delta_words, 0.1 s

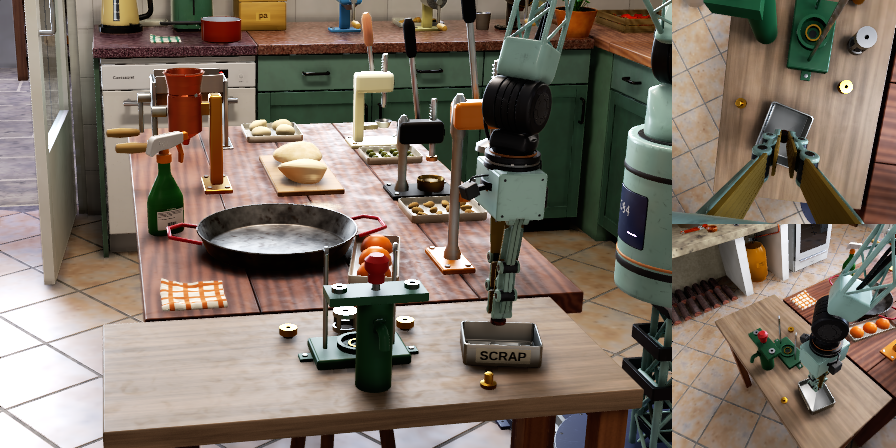R 285 707 1743, -2 100 1, -19 -1 98, 12. Camera 1562, 0 31 95, 100 -1 0

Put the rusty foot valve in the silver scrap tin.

R right 4 near 1 tipright 1 close 12
